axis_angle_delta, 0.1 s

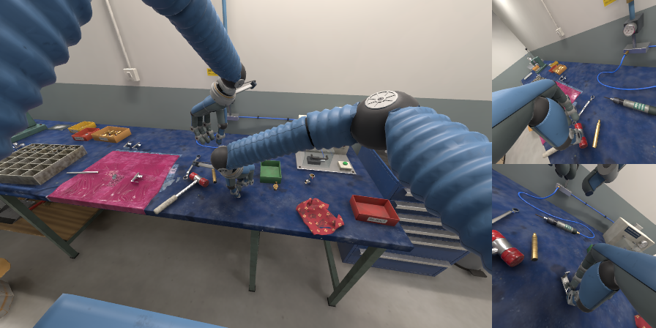R 704 149 35, -1 -1 -100, 97 -26 -1, 2, tips 26 55 198, 29 94 200, 11 72 101, -18 69 90. L 795 270 260, 0 0 -100, -42 -91 0, 24, tips 26 -50 198, 37 -100 200, 8 -100 200, -22 -100 194. Camera 110 16 640, 79 13 -59, 16 -99 0

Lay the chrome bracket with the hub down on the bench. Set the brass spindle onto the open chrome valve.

right position: 0.0 0.0 0.0; gripper: 0.0; thumb: 0.3 2.1 -0.6; index: 0.4 -2.1 -0.7; middle: 0.0 0.0 0.0; ring: 0.0 0.0 0.0
left position: 0.0 0.0 0.0; gripper: 2.5; thumb: 0.0 0.1 0.0; index: 0.0 -0.2 0.0; ring: 0.0 0.1 0.0
